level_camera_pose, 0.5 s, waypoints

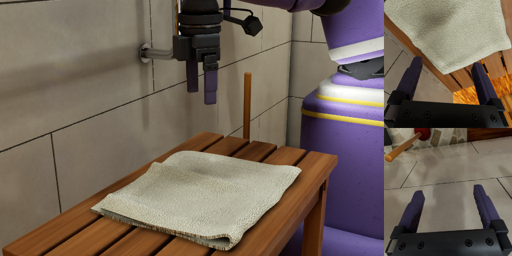R 71 106 1225, 0 100 0, -52 0 -85, 68. L 12 182 716, 0 100 1, 34 1 -94, 68. Camera 808, -1 32 95, 100 2 0
R518526556500600500448500415068 L503546429500600501534501406068

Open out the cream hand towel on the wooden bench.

L502545425500600500539500408068
